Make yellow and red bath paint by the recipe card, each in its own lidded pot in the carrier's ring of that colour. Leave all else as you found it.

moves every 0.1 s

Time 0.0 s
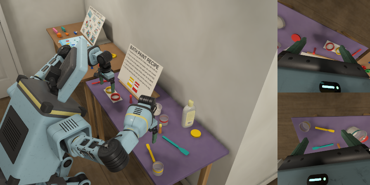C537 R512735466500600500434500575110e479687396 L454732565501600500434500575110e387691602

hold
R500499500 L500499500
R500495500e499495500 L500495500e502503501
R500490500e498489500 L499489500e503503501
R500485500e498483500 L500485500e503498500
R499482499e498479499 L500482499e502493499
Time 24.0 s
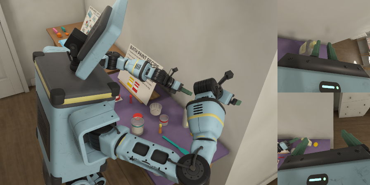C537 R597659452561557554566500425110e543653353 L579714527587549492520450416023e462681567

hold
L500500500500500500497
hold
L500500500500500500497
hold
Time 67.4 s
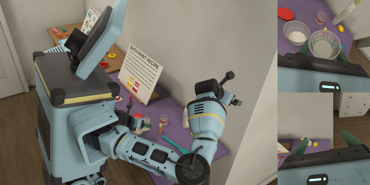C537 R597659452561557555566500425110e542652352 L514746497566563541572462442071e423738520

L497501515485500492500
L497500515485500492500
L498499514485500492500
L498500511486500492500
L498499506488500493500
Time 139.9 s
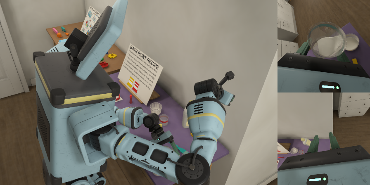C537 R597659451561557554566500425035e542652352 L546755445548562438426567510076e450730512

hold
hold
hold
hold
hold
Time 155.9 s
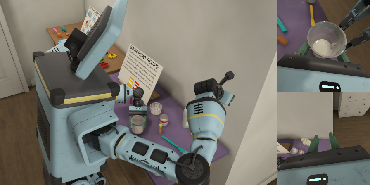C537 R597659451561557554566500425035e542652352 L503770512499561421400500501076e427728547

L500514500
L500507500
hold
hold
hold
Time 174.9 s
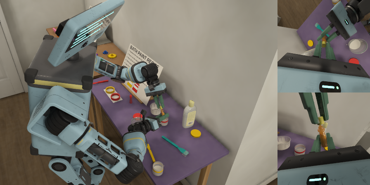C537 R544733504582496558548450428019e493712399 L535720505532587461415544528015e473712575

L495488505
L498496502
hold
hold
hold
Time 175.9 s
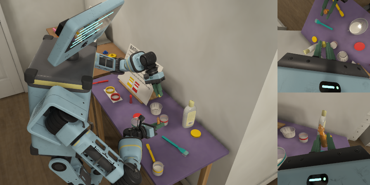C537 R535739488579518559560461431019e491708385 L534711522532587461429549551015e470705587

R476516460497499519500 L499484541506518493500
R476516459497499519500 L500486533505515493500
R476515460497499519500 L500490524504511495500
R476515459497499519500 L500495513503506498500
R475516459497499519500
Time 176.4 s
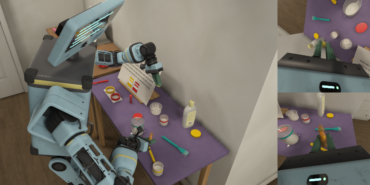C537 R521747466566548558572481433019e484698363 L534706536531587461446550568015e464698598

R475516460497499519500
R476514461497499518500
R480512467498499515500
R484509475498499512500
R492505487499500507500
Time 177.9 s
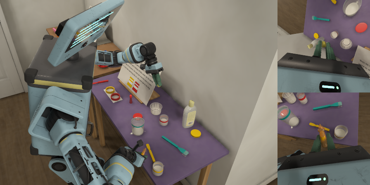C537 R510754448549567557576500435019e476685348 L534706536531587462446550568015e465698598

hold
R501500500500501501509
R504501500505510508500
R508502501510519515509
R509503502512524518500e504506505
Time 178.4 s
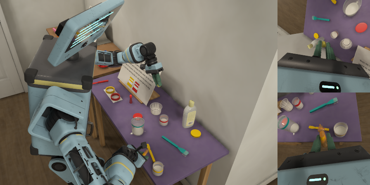C537 R513754449549569554560518422020e476686349 L534706536531587462446550568015e465698598

R509503502513525519509
R510502502513525520500
R509503502513525520500
R509503502513525519500
R508503502513525519500
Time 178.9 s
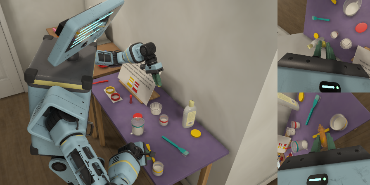C537 R518756450546574549506552415020e477690352 L534706536531587462446550568015e465698598

R508503502513525520500
R509503502513526520500
R509502502513526519500
R509502503514526518500
R510502503514526517500
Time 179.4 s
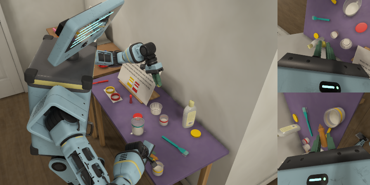C537 R522757451541578547452562438020e477695355 L534706536531587462446550568015e465698598

R510503502514527517500
R510502502514527517500
R510502503514527517500
R511502502514528516500
R510502502514528515500e498510506
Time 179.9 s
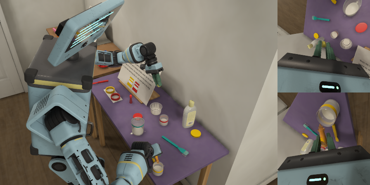C537 R528758453540579547413549491020e475701358 L534706536531587462446550568015e465698598

R510502502513526515500e498509506
R509501502512522513500e497510506
R505500501507513508500
R501501500
hold
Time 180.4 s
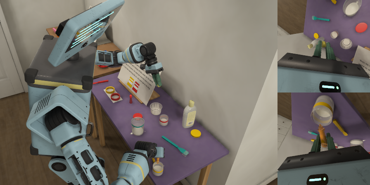C537 R531759453540579547408530526020e474705360 L534706536531587462446550568015e465698598

hold
hold
hold
hold
hold
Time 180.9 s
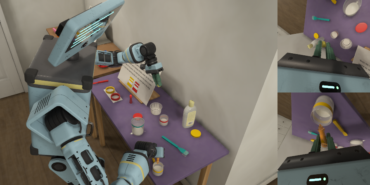C537 R531759453540579547408531526020e474705360 L534706536531587462446550568015e465698598

hold
hold
hold
hold
hold
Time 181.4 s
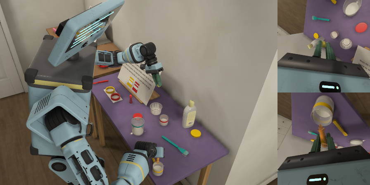C537 R531759453540579547408531526020e474705360 L534706536531587462446550568015e465698598

hold
hold
hold
hold
hold
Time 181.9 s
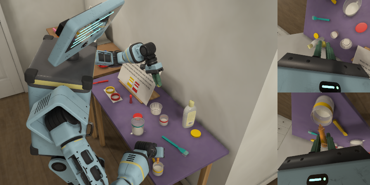C537 R531759453540579547408531526020e474705360 L534706536531587462446550568015e465698598

hold
hold
hold
hold
hold
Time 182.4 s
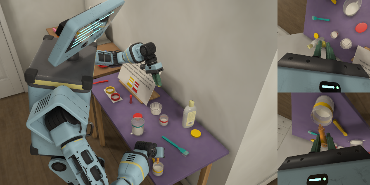C537 R531759453540579547408531526020e474705360 L534706536531587462446550568015e465698598

hold
hold
hold
hold
hold
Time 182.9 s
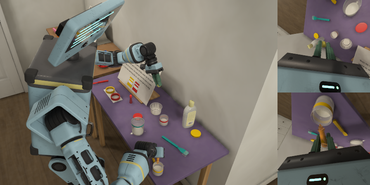C537 R531759453540579547408531526020e474705360 L534706536531587462446550568015e465698598

hold
hold
hold
R500500500500501500508
hold
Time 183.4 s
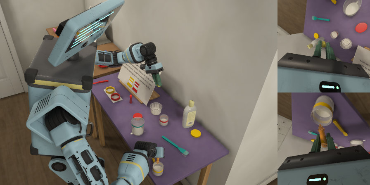C537 R531759453540579547409531526020e474705360 L534706536531587462446550568015e465698598

hold
hold
hold
hold
hold
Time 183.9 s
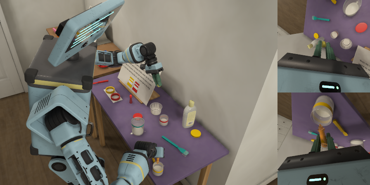C537 R531759453540579546409531527020e474705360 L534706536531587462446550568015e465698598

hold
hold
hold
hold
hold
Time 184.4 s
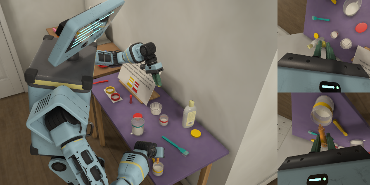C537 R531759453540579546409531527020e474705360 L534706536531587462446550568015e465698598

hold
hold
R500500500500500500509
hold
hold
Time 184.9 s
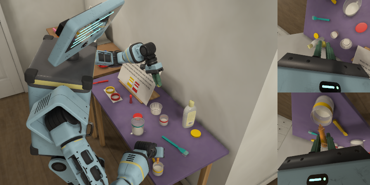C537 R531759453540579546409531527020e474705360 L534706536531587462446550568015e465698598

hold
hold
R496499499494488493500 L506507492500494505500
R491498498488476486500 L511513482499488510500
R490498497486472484500 L507515468497486511500
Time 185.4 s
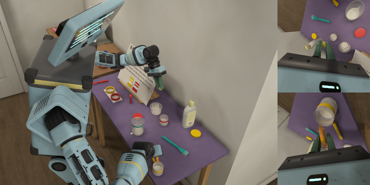C537 R529758453540579546411545501020e475703359 L537710530527589464434545560015e469700593

R489498497485471483500 L499514458495486510500
R488497497485470483500 L495514455494483506500
R489497498485471483500 L495514458494481502500
R493497502485473482500 L496513464493483501500
R497496506484476481500 L496511473494487501500
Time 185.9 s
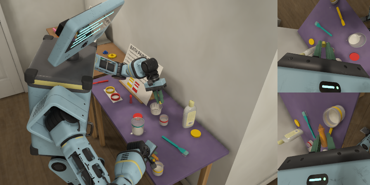C537 R524757452542578546445562444020e477697356 L535717508531587462416544532015e474709579

R503493513484482480500 L498506487497493501500e498506494
R508491519486488479500 L499502496
R511490522487490478500
R511490522487491478500
R512489522487491478500
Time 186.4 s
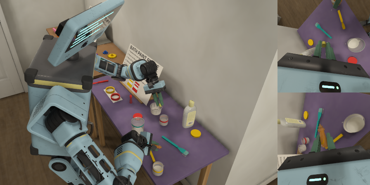C537 R528752463563568538486557419020e484701366 L534718506532587462414543528015e473710577

R511489522487491479500
R511488523487491478500
R511488523487491478500e514504525
R510489523487491478500
R510489523487491479500
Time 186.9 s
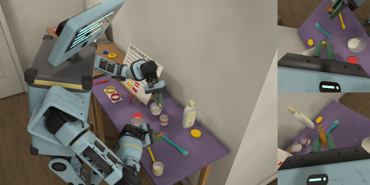C537 R534746475581547536521533408020e491705379 L534718506532587462414544528015e473710577

R510489523486491479500
R510488523486490478500
R509488524487490479500
R508488524487491479500
R509488524487491478500
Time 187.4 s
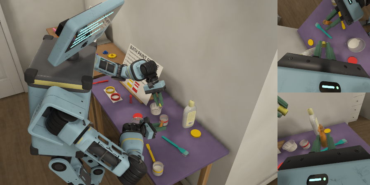C537 R540740489588521542544495410020e496705392 L534718506532587462414544528015e473710577

R508489524487490479500
R508488524487490479500e512490519
R507489524487491479500e512490520
R506490523488491480500
R505491521489492482500
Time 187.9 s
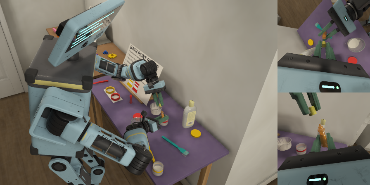C537 R544734502583498555549456425020e502701402 L534718506532587462414544528015e474711577

R503494512493495489500
hold
R500500500
hold
hold
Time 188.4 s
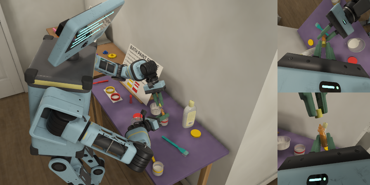C537 R544733504582496558548450428020e503699404 L534718506532587462414544528015e474710577

hold
hold
R500501500500500500490 L502506498
L503511497
R500500500 L503511496
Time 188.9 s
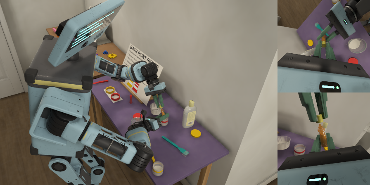C537 R544733504582496558548450428019e503699405 L535721505532587462414543528015e473711576

L503508497
L502507497
L502506497
hold
hold
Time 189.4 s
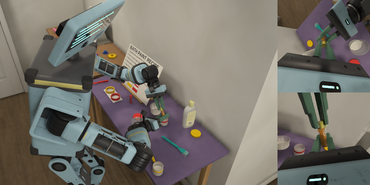C537 R545733503582496557548450428019e503699404 L536724504532587462414544528015e473712575

hold
L500502500502509496504
L500502500506519492500
L500501500510529487500
L501501499513537483500
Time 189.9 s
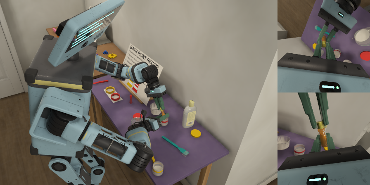C537 R545733503582496557548450428019e503699404 L536724504532586461436550559015e473710578

L500501499515540482500
L500501499515541482500
L500501499515542482500
L500501499514542482500
L501501499514541482500e505483511
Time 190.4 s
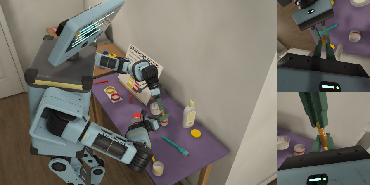C537 R545733503582496557548450428019e503699404 L536724504532587461515536592015e476702584

L500501499514541482500
L500501499515541482500
L500501499515542482500
L500501499514542482500
L500501499514542482500
